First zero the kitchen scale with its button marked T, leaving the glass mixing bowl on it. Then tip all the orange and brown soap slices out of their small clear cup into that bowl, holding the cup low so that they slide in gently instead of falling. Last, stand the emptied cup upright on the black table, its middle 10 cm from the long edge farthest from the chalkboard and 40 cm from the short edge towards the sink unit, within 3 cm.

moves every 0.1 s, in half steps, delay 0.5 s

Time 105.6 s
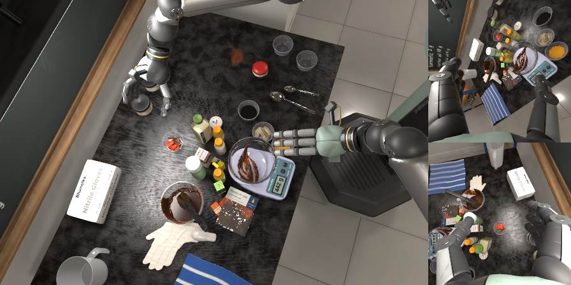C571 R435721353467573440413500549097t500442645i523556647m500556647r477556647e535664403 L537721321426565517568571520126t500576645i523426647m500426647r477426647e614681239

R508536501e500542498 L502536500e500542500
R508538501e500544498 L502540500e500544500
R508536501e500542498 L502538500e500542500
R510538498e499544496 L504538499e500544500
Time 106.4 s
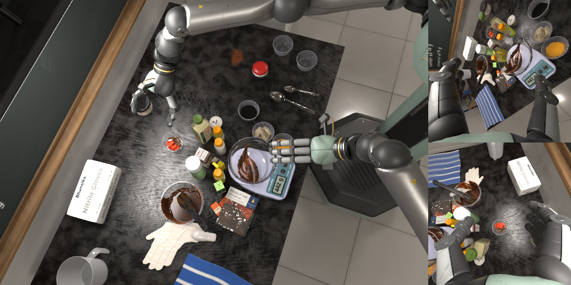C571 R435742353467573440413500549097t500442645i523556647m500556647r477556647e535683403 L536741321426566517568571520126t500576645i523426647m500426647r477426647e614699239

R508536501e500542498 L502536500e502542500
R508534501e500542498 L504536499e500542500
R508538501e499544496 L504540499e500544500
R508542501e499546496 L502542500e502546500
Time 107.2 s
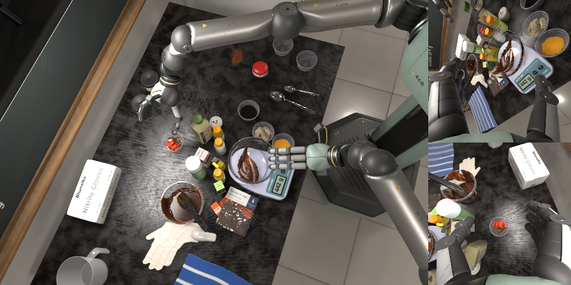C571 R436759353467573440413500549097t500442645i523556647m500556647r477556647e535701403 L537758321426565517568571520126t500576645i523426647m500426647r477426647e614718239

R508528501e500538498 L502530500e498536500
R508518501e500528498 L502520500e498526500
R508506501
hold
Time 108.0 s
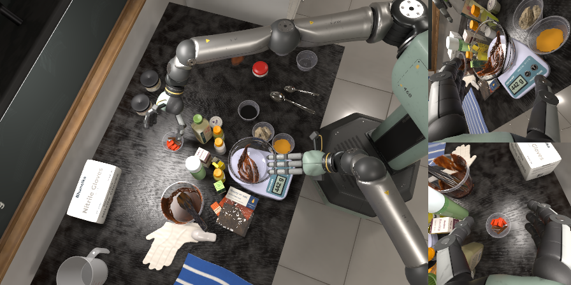C571 R436774352467573440413500549097t500442645i523556647m500556647r477556647e535716403 L537773321426565517568571520126t500576645i523426647m500426647r477426647e614732239

R514516496e498518525 L496504501
R516528497500498500500e498524537 L490508504
R518538497e499532535 L485510504
R515546496e503534516 L483512505
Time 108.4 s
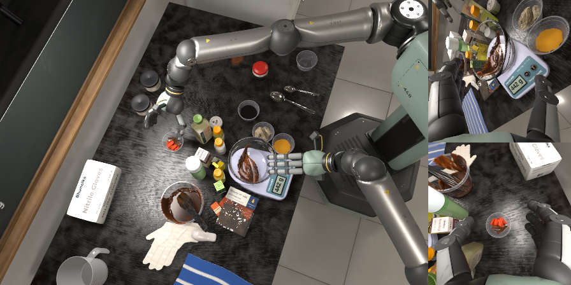C571 R436773353467573440413500549097t500442645i523556647m500556647r477556647e535716403 L537773321426565517567571520126t500576645i523426647m500426647r477426647e614732239

R510546498500500502500e500532498 L482512503
R508546499e500528486 L485512504
R508548499e501526480 L485514504
R506548499e502522473 L486516504
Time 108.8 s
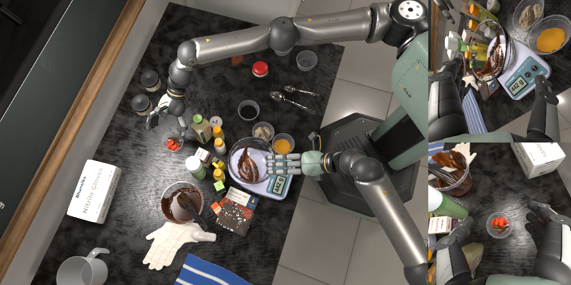C571 R437778352468573440412500548097t500442645i523556647m500556647r477556647e535720411 L535775322426565517568571520126t500576645i523426647m500426647r477426647e613734240

R504546501e503520469 L488516502
R506536501e505518469 L494516501
R508528499e506516473 L498516500
R506518499e503510479 L502510500
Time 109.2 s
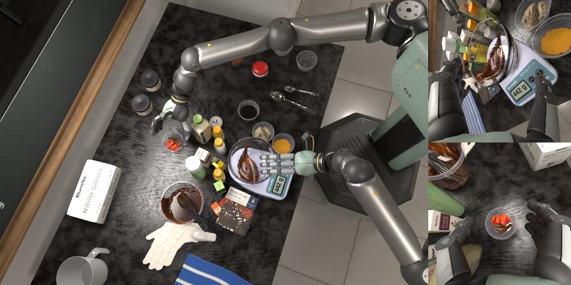C571 R438789351467573440412500548097t500442645i523556647m500556647r477556647e535727411 L530778323426566517568571520126t500576645i523426647m500426647r477426647e612736242

R506510499 L502504500
L504502499
R508498501
hold
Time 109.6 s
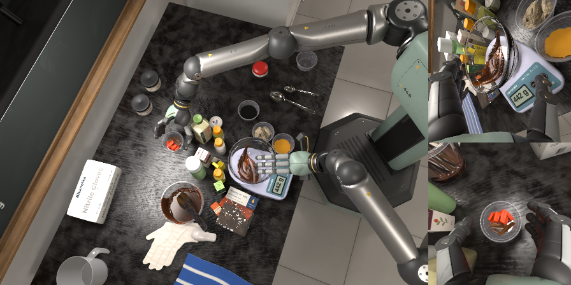C571 R438798351467573440412500548097t500442645i523556647m500556647r477556647e536730406 L528782323426566517568571520126t500576645i523426647m500426647r477426647e612739242

hold
hold
hold
Rt500504500i500497500m500497500r500497500
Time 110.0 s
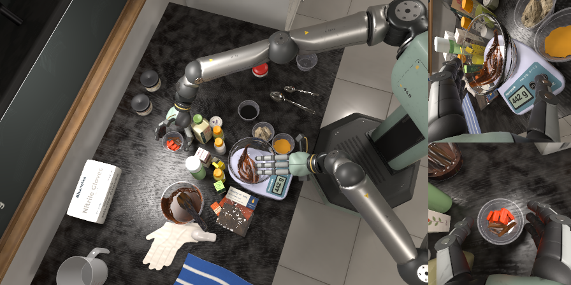C571 R438801351467573440412500548097t500442645i523556647m500556647r477556647e536731405 L528783323426565517568571520126t500576645i523426647m500426647r477426647e613739242

Rt500507500i500494500m500494500r500494500 L500500502
Rt500510500i500490500m500490500r500490500 L500502502
Rt500510500i500489500m500489500r500489500 L502504500
Ri500488500m500488500r500488500 L504504499
Rt500506500i500490500m500490500r500490500 L504506499
Rt500505500i500495500m500495500r500495500 L502506500
Rt500496500i500501500m500499500r500501500 L502506500
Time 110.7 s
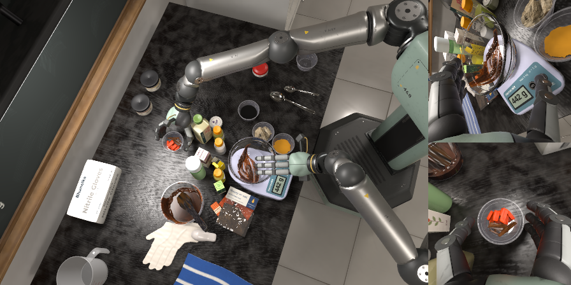C571 R438801351467573440412500548090t500446645i523553647m500553647r477553647e536731405 L527783323426565517568571520126t500576645i523426647m500426647r477426647e612740242

Rt500499500i500500499m500498500r500500499 L502498500
Rt500504500i500498500m500496500r500498500
Rt500507500i500496500m500495500r500496500 Lt500502499
Rt500509499i500493500m500492499r500493500
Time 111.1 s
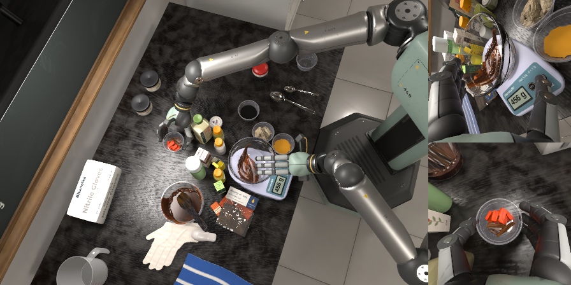C571 R438801351467573440412500548072t500453645i523540647m500542647r477540647e536731405 L528785323426565517568571520126t500575645i523426647m500426647r477426647e613740242

Rt500509499m500491499
Rt500509499i500495499m500489499r500494499
Rt500510499i500496499m500488499r500494499 L502494500
Ri500497500 L504482499
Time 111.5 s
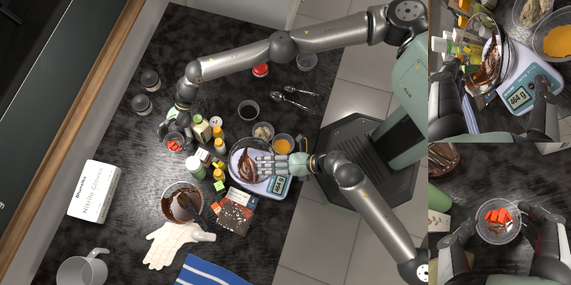C571 R438801351467573440412500548071t500453645i523539646m500542647r477539646e536731405 L528785323427566517568571520126t500575645i523426647m500426647r477426647e613740242

L510468498
L520458497
L529458493
L535462492
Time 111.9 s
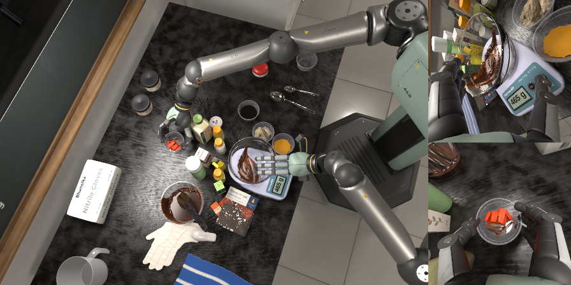C571 R438801351467573440412500548069t500455645i523533646m500541647r477536646e536731405 L528785323426566517568571520126t500575645i523426647m500426647r477426647e613740242

L529474493
L515486496
hold
hold
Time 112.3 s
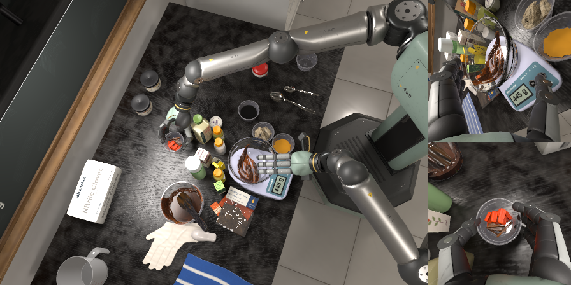C571 R438801351467573440412500548068t500455645i523531646m500540647r477535646e536731405 L530778323426565517567571520126t500576645i523426647m500426647r477426647e612736241

hold
hold
hold
R508492501 L502494502
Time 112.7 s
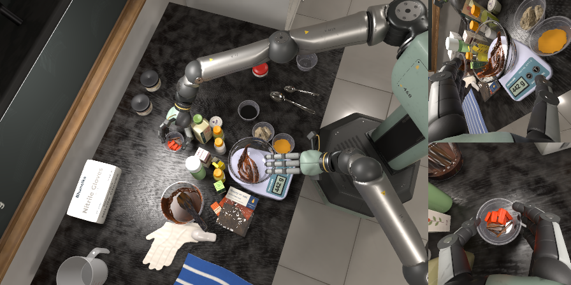C571 R438801351467573440412500548068t500455645i523531646m500540647r477535646e536731405 L535773321426565517567571520126t500576645i523426647m500426647r477426647e613734240

R508482501e501488494 L502486502e500484500
R506472501e501476492 L502474500e502472498
R508462499e501466494 L504462499e502466498
R508454501e499460496 L504456499e500462500
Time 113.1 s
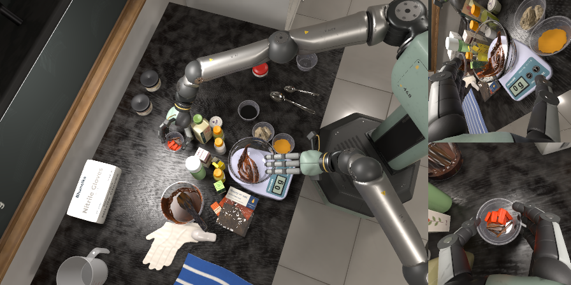C571 R438801351467573440412500548068t500455645i523531646m500540647r477535646e536731405 L535773322426565517568571520126t500576645i523426647m500426647r477426647e613733240

R508446501e500456500 L502448500e498456500
R508446501e500456500 L502448500e498456500
R508454501e501460496 L504456501e500460500
R508458499e501462494 L504460501e500462500
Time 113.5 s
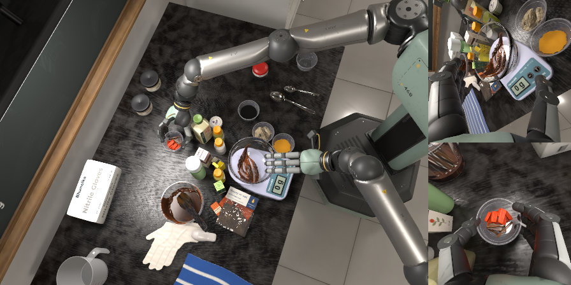C571 R438796351467573440412500548068t500455645i523531646m500540647r477535646e536726405 L535768322426565517568571520126t500576645i523426647m500426647r477426647e613728240

R508460499e501462492 L502460500e502466500
R508458501e501460492 L502458500e502464500
R508450501e501456494 L502452500e500458500
R510454500e501460494 L504456499e502460500
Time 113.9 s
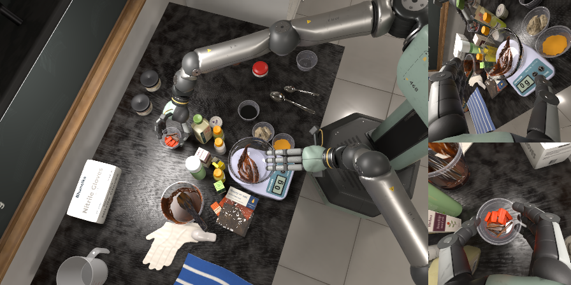C571 R438786351467573440412500548068t500455645i523531646m500540647r477535646e536717406 L535759322426565517568571520126t500576645i523426647m500426647r477426647e612718240

R508454501e501460494 L504456499e502460500
R508458501e501462494 L504460499e502462500
R508458501e501462494 L502462500e502464500
R510458500e501462494 L502460500e502464500
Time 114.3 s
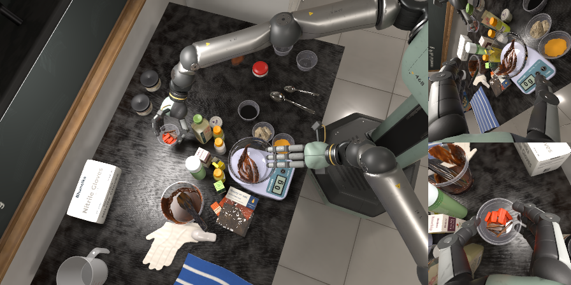C571 R438776351467573440412500548068t500455645i523531646m500540647r477535646e536707406 L535749322426565517568571520126t500576645i523426647m500426647r477426647e612709240

R510456498e501460494 L504456499e500462500
R508458501e501460494 L504456499e500462500
R508454501e501460494 L502456502e500462500
R508454501e501460492 L502458502e500462500
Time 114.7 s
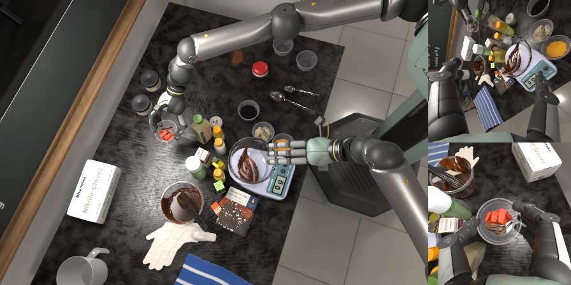C571 R438769351467573440412500548068t500455645i523531646m500540647r477535646e536699406 L535741322426565517568571520126t500576645i523426647m500426647r477426647e612700240

R510460500e501464492 L504462499e502464500
R510460498e501462494 L504460499e502464500
R508458501e501460494 L504458499e502464500
R508458501e500460490 L502460500e502464500
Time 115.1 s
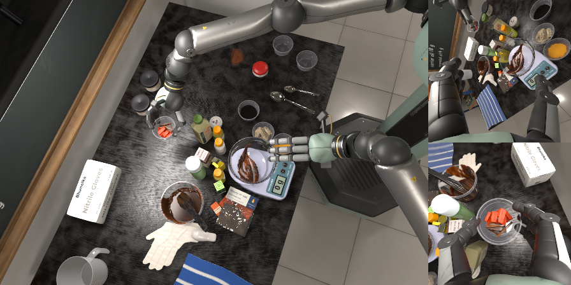C571 R438760351467573440412500548068t500455645i523531646m500540647r477535646e536690406 L535732321426565517568571520126t500576645i523426647m500426647r477426647e612691240

R510468500e502466486 L502470500e504470499
R510480500e502480488 L504482499e504482499
R508490501e501492492 L504490499
Re501500496
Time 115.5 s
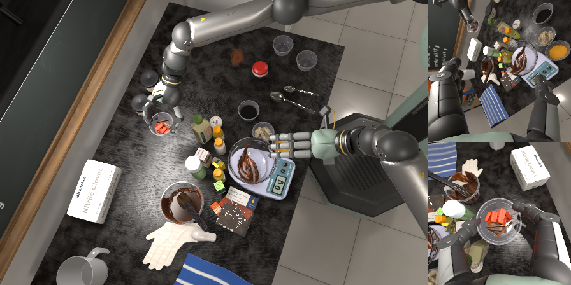C571 R438751351467573440412500548068t500455645i523531646m500540647r477535646e536681406 L535724322426565517568571520126t500576645i523426647m500426647r477426647e612683240

hold
hold
hold
R516494499 L510490498
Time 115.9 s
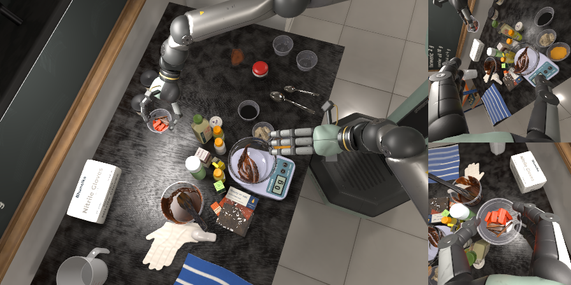C571 R438746351467573440412500548068t500455645i523531646m500540647r477535646e536676405 L535719322426565517568571520126t500576645i523426647m500426647r477426647e613678240

R526488500 L517482495
R539486504500498502500 L529472493496504501500
R546486511501496504500e516544587 L537464492490508502500
R558490509501494506500e525554581 L539460488486510502500e512442486
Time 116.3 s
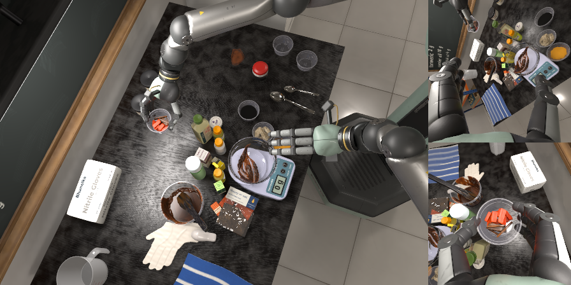C571 R438746351467573440412500548068t500455645i523531646m500540647r477535646e536676405 L535719322426565517568571520126t500576645i523426647m500426647r477426647e613678240

R572494507500492510500e530556584 L536460482482512503500e513422482
R582494509500492512500e538550589 L535458478482514503500e523422482
R593496512502490512500e543536590 L537464478484512503500e525444480
R599498511502490512500 L536474482490508502500e528462483
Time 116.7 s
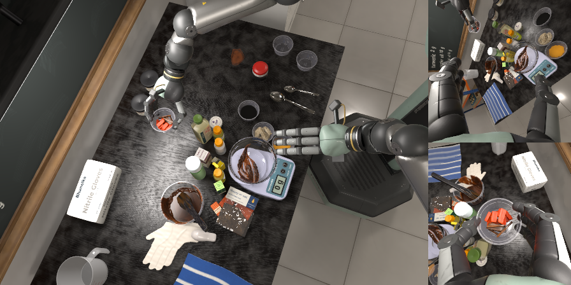C571 R443744352466573440412498547068t500455645i523531646m500540647r477535646e538683423 L540713320426565517567572515126t500576645i523426647m500426647r477426647e614673238

R601508512500490512500 L528484487494504501500e524468486
R599518513500490512500 L519492491496502501500e515474494
R595528513502490512500 L510496496e508486497
R593538512502490512500
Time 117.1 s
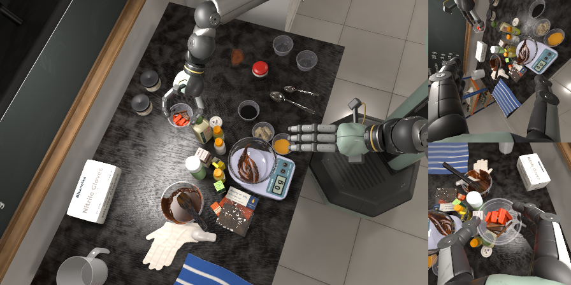C571 R460743355463571440410490542068t500455645i523531646m500540647r477535646e546693444 L547706316426566515566575500126t500576645i523426647m500426647r477426647e618658234

R587546512502490512500
R581554511502490512500
R568552509502492510500
R554546508501494508500
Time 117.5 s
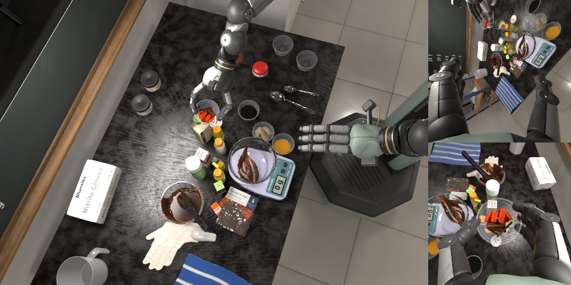C571 R481747359461568438409480536068t500455645i523531646m500540647r477535646e557696461 L551704314426566515566575496126t500576645i523426647m500426647r477426647e622652233

R537532504501494506500
R521520505501496504500
R511506502
R506500499
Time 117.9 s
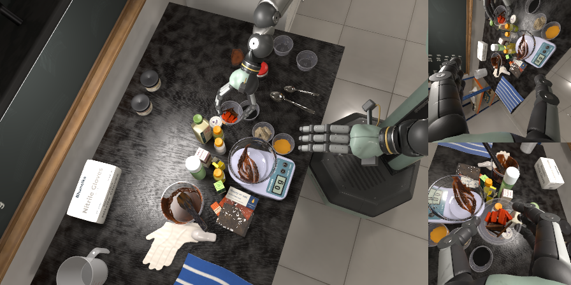C571 R498758361459566437409472530068t500455645i523531646m500540647r477535646e566697471 L551704314426566515566575496126t500576645i523426647m500426647r477426647e622652233

hold
hold
hold
hold
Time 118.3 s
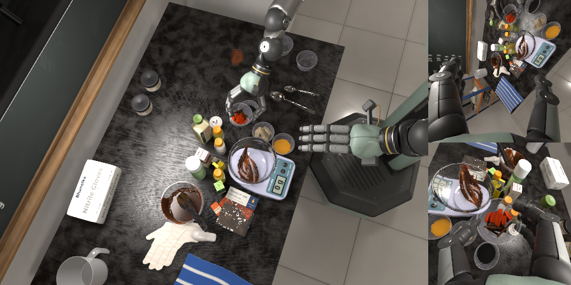C571 R503763362459565436409469527068t500455645i523531646m500540647r477535646e569697473 L551704314426566515566575496126t500576645i523426647m500426647r477426647e622652233

R504496497
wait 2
R502496500
hold
R504496497500500502500
R507498491503498504500
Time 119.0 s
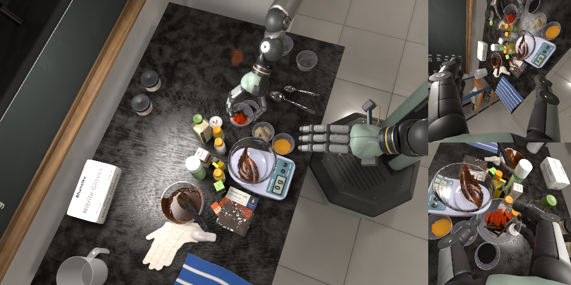C571 R503763362459565436409469527068t500455645i523531646m500540647r477535646e569697473 L551704314426566515566575496126t500576645i523426647m500426647r477426647e622652233

R509498480507496507500
R512496460514492512500
R517498441523486517500
R522498424530480522500
R523498415534478525500e453530420
R523496413539474526500
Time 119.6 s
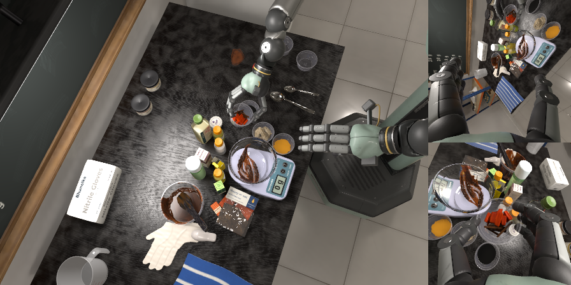C571 R504763361458565436409467526068t500455645i523531646m500540647r477535646e569699472 L551704314426566515566575496126t500576645i523426647m500426647r477426647e622652233

R520498424541470526500
R516504437542466524500
R512508449542464522500
R504512463540462520500
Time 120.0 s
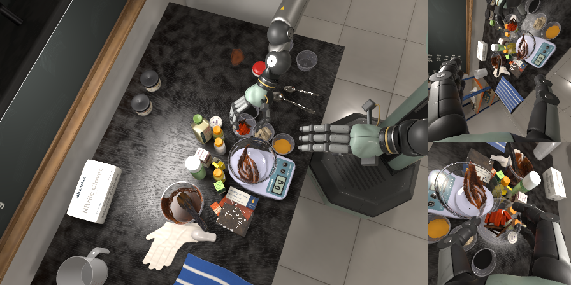C571 R507763347456569443413452508068t500455645i523531646m500540647r477535646e561705459 L551704314426566515566575496126t500576645i523426647m500426647r477426647e622652233

R498516474539462518500
R494520485537460518500
R495522493533460519500e481482469
R495524497530460522500e485482480
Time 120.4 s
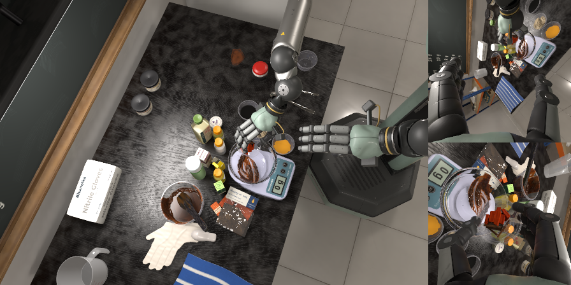C571 R510764332454576454426439472068t500455645i523531646m500540647r477535646e552708440 L551704314426566515566575496126t500576645i523426647m500426647r477426647e622652233

R493522497528460522500
R496520499524464521500
R497520496522466521500
R500518498520466521500
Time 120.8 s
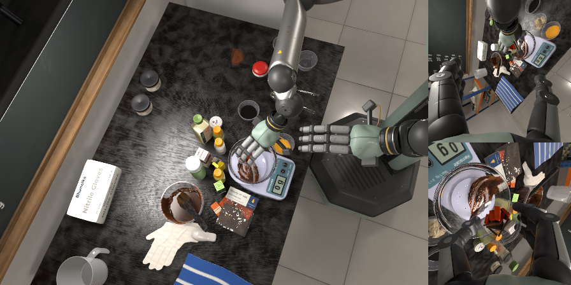C571 R509769327455581463449443436068t500455645i523531646m500540647r477535646e547705430 L551704314426566515566575496126t500576645i523426647m500426647r477426647e622652233

R502514498520468521500
R504512497518470521500
R504510497515472520500
R504510499513476520500
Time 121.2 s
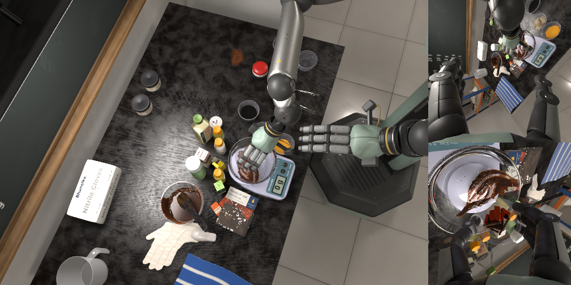C571 R508775326452580465484453413068t500455645i523531646m500540647r477535646e545703428 L551703314426566515566575496126t500576645i523426647m500426647r477426647e622652233

R504506499511478520500
R506504499509480521500
R504502499507482521500
R504500499507482519500
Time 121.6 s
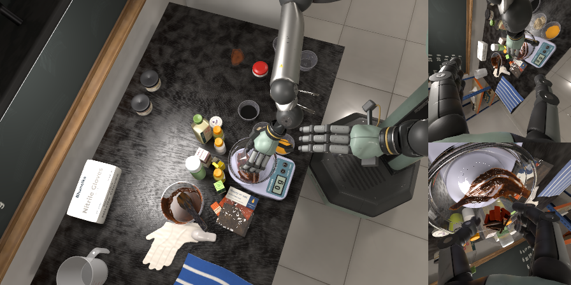C571 R508778325448578464509463407068t500455645i523531646m500540647r477535646e544701428 L551704314426566515566575496126t500576645i523426647m500426647r477426647e622652233

R504498499507484519500
R504498499505486521500
R506496499503486522500
R504494499501488522500
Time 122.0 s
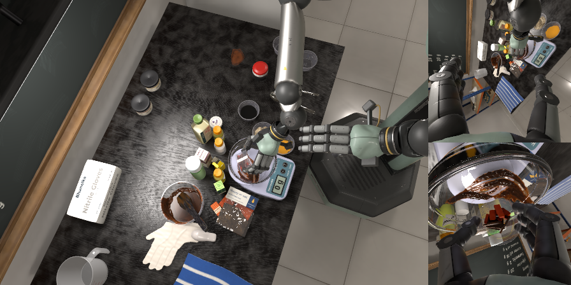C571 R508779325442572461529474408068t500455645i523531646m500540647r477535646e543699428 L551704314426566515566575496126t500576645i523426647m500426647r477426647e622652233

R504494501500490522500
R507492503500490524500
R509490503498492525500e496498474
R509490503494494525500e502514477
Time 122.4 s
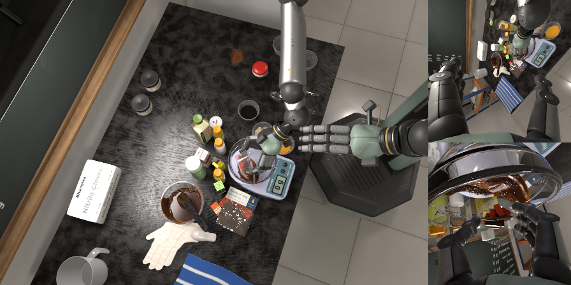C571 R509779324437565457543484411068t500455645i523531646m500540647r477535646e542696428 L551704314426566515566575496126t500576645i523426647m500426647r477426647e622652233

R511492506492496526500e509528478
R511490508490498524500e513538478
R509488507488500524500e517544481
R509490505489500520500e522550486
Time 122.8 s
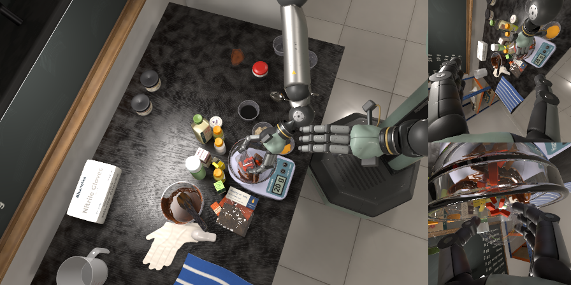C571 R509778324430553452552492415068t500455645i523531646m500540647r477535646e541693424 L551704314426566515566575496126t500576645i523426647m500426647r477426647e622652233

R511492504489500518500e525550494
R507494503490500514500e522540499
R505498503495500509500
R504498501497500505500
